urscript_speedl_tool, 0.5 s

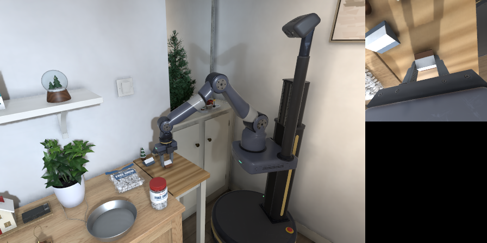R -98 624 970, 0 100 -1, 84 1 55, 43. Base. Camera 648, -1 37 93, 100 2 0

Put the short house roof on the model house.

speedl(in_tool([-0.001, 0.000, -0.121, 0.00, 0.00, 0.00]), a=5)
rq_move(178)
set_base([0.000, 0.000, 0.000])
